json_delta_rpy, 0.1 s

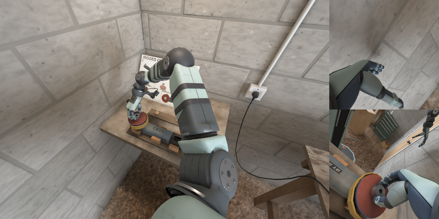R 474 -381 123, 0 0 -100, 4 100 0, 26, tips 10 17 104, 20 54 106, 5 56 105, -8 34 50. L 519 132 254, 5 4 -100, -100 -2 -5, 81, tips 13 11 103, 18 -89 104, 3 -90 105, -10 -90 102. Base. Head -58 45. Camera 99 -70 630, 38 -60 -70, -84 -54 0

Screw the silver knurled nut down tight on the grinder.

{"right": {"position": {"x": 0.3, "y": 0.0, "z": 0.1}, "rotation": {"roll": 0.1, "pitch": 0.0, "yaw": -12.5}, "grip": 0.13, "ring": {"ring_x": 0.0, "ring_y": 0.5, "ring_z": -1.5}}}
